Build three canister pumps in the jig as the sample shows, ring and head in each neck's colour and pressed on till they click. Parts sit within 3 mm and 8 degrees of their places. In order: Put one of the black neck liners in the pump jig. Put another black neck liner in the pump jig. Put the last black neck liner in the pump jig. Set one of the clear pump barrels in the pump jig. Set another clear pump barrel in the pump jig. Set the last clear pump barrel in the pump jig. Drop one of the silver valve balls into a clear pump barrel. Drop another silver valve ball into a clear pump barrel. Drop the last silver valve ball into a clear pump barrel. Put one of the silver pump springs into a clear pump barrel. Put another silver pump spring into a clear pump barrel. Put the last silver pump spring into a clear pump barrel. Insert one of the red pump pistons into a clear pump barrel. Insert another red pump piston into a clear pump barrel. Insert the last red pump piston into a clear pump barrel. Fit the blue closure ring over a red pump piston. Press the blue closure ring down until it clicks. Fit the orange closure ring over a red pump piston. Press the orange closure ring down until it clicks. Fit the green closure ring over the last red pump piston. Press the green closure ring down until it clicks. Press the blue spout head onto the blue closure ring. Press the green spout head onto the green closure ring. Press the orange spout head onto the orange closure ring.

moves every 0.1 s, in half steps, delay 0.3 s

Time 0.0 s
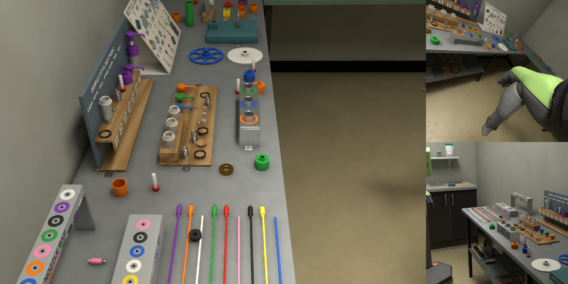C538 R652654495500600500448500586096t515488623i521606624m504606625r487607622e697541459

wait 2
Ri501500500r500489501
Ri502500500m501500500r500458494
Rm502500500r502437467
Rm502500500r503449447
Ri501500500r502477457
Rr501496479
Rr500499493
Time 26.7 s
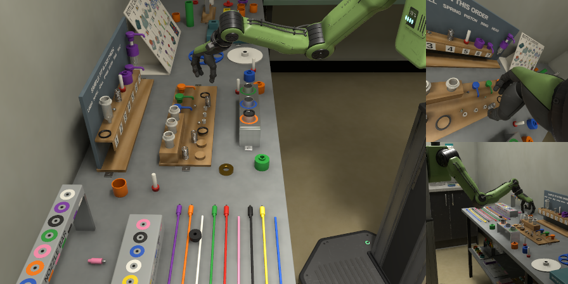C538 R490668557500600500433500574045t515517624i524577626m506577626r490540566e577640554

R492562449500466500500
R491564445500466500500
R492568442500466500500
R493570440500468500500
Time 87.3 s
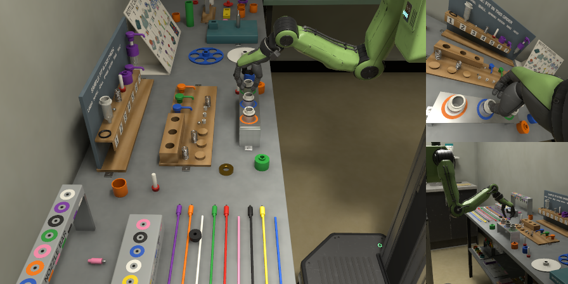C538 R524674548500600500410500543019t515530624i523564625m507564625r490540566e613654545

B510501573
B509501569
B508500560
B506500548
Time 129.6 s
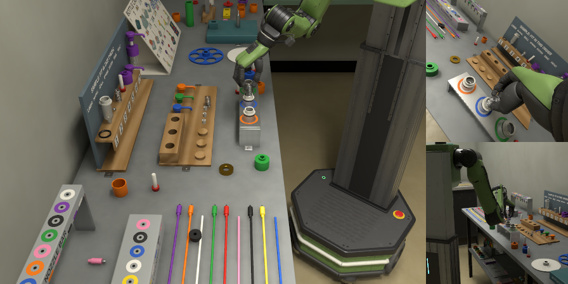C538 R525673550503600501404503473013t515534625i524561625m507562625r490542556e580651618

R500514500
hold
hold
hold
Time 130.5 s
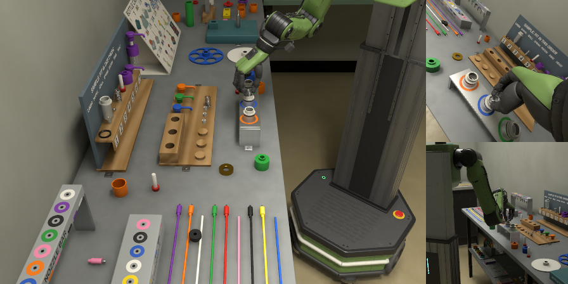C538 R525679550503600501405503470013t515533625i524561626m507562625r490542556e582651619

R480476513500516500500t500498500i500503500m500502500
R463488525500526500500t500491499i500508500m500508500r500499504
R447506534499532503500t501492500i500506500m500507500r500499505
R436526544501534502500t501495500i500503500m500503501r500499505
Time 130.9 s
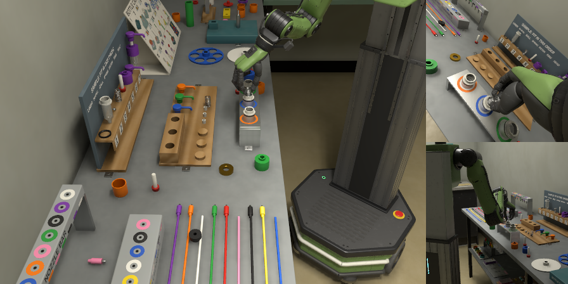C538 R525677550503600501404503472016t514532625i524562625m507563625r490542556e581651619

R432534548501534502500t500499500m500499500r500499506
R428540550501534502500t500501500m500498500
R426542550499534503500r500500504
R424542551499534503500
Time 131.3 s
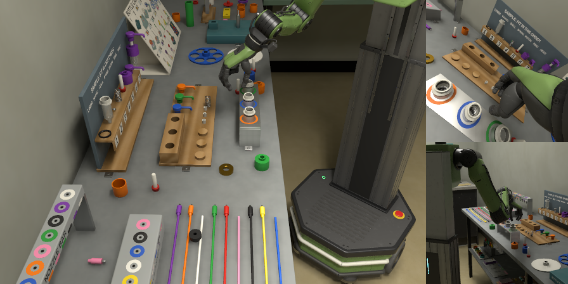C538 R513679558502600500400502495030t515524625i524569626m507570625r490541561e574648622

R427540552501532502500r500500501
R439534545501524502500
R454524534501516502500
R476512520501510502500
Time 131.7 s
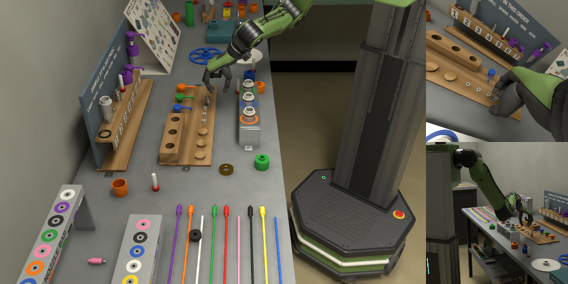C538 R498688568501600499402501520028t515525625i524569626m507568625r490541566e567644624

R491502509
hold
hold
hold
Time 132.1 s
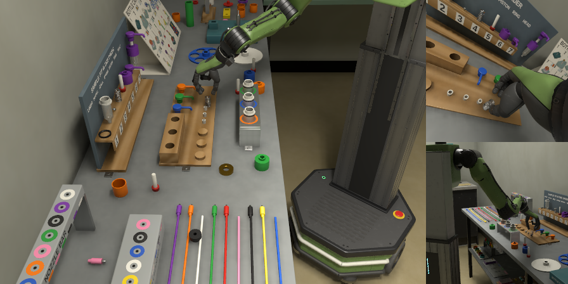C538 R490693573500600500405500530028t515525625i524569626m507568625r490540566e563642623

hold
R504516500500492500500
R506530499500484500500
R506534499500484500500
R502524499500488500500
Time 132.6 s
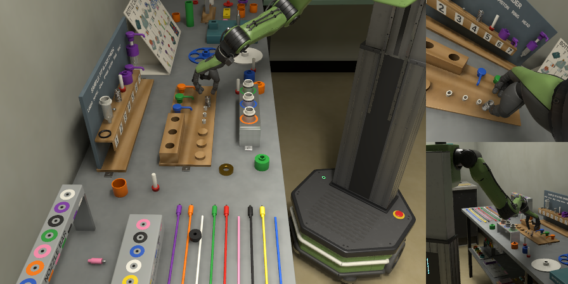C538 R490692574500600500405500530028t515525625i524569626m507568625r490540566e563642623

R500514500
hold
hold
R502498499t500505500i500495500m500496500
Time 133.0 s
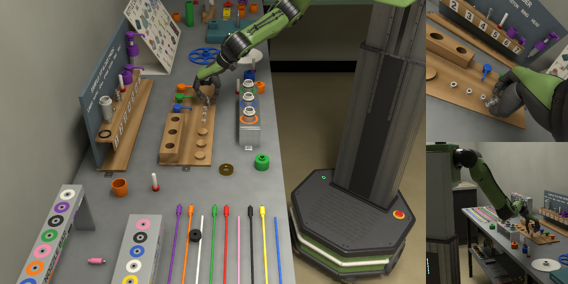C538 R491698574500600500402500521028t515525625i524569626m507568625r490540566e565643624

Ri500494500m500495500
Rt500505500i500494500m500495500
Rt500505500i500494500m500495500
Rt500504500i500494500m500495500
Rt500502500i500494500m500495500
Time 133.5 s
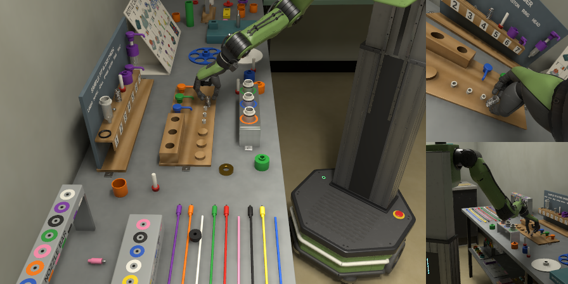C538 R491699574500600500402500520021t515528625i524565626m507565625r490540566e565643624

R500500500t500504499i499498499m500499499
Rt501509497i499497498m500498498r500500498
Rt501511496r500500497
Rt501510497i499495498m499496498
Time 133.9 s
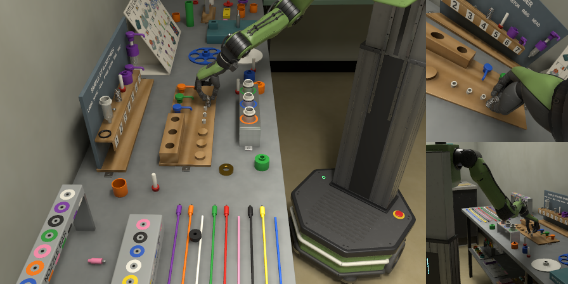C538 R491699574500600500402500520014t515531625i525559626m507560626r490540566e565643624

Rr500500497
Rt500508498i499494498r500500497
Rm500495499
R500496500500502500500r500500497
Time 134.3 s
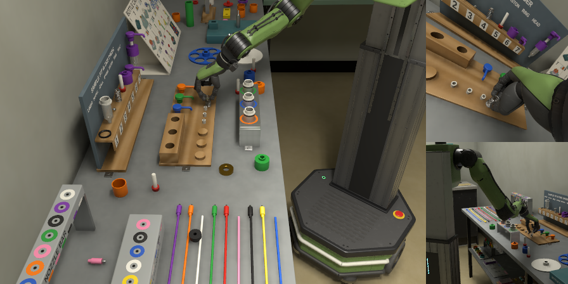C538 R491699574500600500402500520013t516533624i524560626m507561625r490540564e565643624

R502474499500510500500
R505450498500520500500
R521426497500526500500r500501498
R538416496500524500500
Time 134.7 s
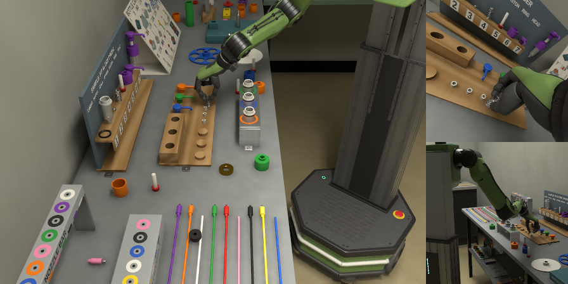C538 R491699574500600500402500521013t515533624i524560625m506561625r490540560e565643624

R559420495500516500500
R575430495500504500500r500501498
R587442494502490499500
R592450494502478499500
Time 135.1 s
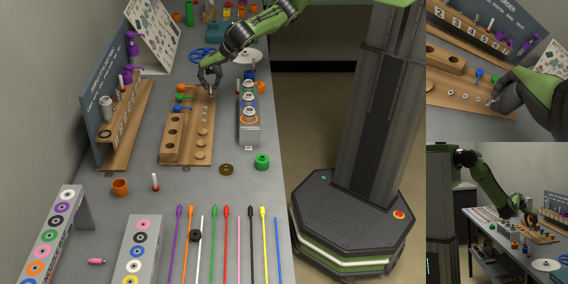C538 R495685573500600500406500535013t515532624i524559625m506560625r490541558e563641625

R591460492502472499500
R584470493501468497500
R567488494501468497500
R548502494500470500500
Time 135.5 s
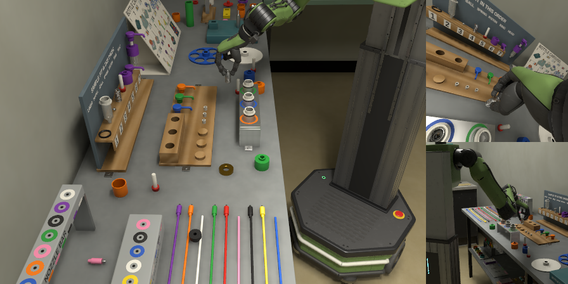C538 R509673572499600500406499534013t515532624i524559625m506560625r490542556e566641631

R524508496500482500500
hold
R503502497
hold
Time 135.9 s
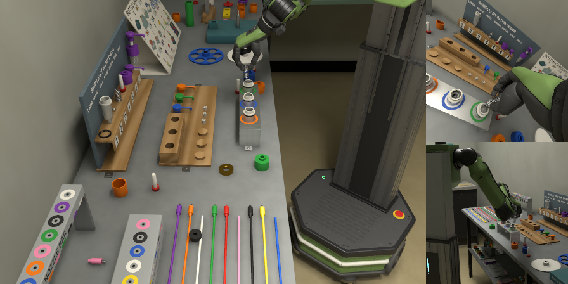C538 R525669571499600500401499510012t515532624i524559625m506560625r490542556e573640638

R502502499500500500500
R500510500502496499500
R500518500502492499500
R500522500502490499500
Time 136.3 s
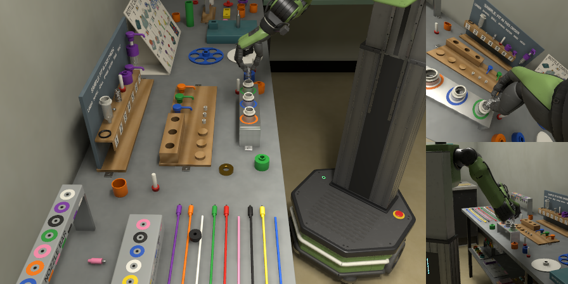C538 R526669571500600500400500507012t515532624i524559625m506560625r490542556e574640638

R502524499500490500500
R501522497500490500500
R502522499500490500500
R500522500500490500500
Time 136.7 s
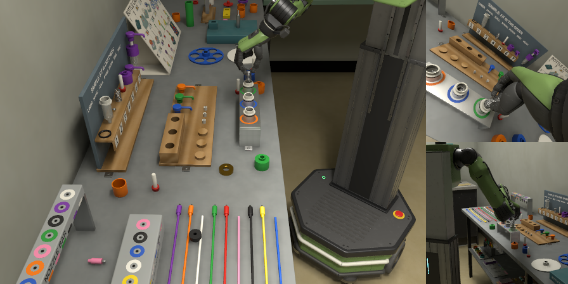C538 R526672571500600501400500503012t515532624i524559625m506560625r490542556e575639639

R500520500498492501500
R500512500
R500504500500498500500
hold
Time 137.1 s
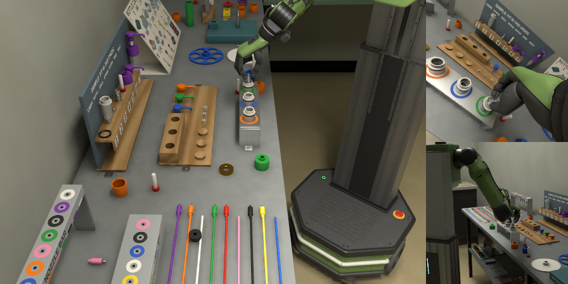C538 R526676571501600501400501496012t515532624i524559625m506560625r490542556e577639641

hold
Rt500506498i499496499m500496498r500501500
Rt500502500i500499500m500499500
R501498497t500499500i500501500m500501500r500499500
